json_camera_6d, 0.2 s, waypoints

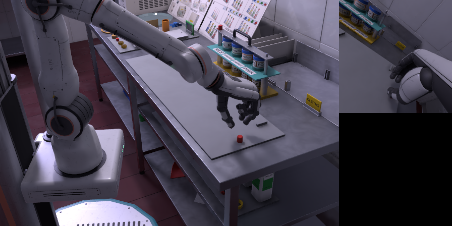R 214 21 1180, 15 81 57, 90 -35 25, 25, tips 22 44 177, 33 90 178, 9 90 178, -14 57 94, -30 56 85. Camera 722, -5 -85 -53
{"arm": {"position": [0.214, 0.021, 1.180], "rotation": [-0.401, -0.476, 0.783, 0.903, -0.348, 0.251], "gripper": 0.025, "thumb": [0.022, 0.044, 0.177], "index": [0.033, 0.090, 0.178], "middle": [0.009, 0.090, 0.178], "ring": [-0.014, 0.057, 0.094], "little": [-0.030, 0.056, 0.085]}}

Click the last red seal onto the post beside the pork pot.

{"arm": {"position": [0.214, 0.044, 1.161], "rotation": [-0.399, -0.469, 0.788, 0.905, -0.342, 0.255], "gripper": 0.025, "thumb": [0.022, 0.044, 0.177], "index": [0.033, 0.090, 0.178], "middle": [0.009, 0.090, 0.178], "ring": [-0.014, 0.057, 0.093], "little": [-0.030, 0.056, 0.084]}}
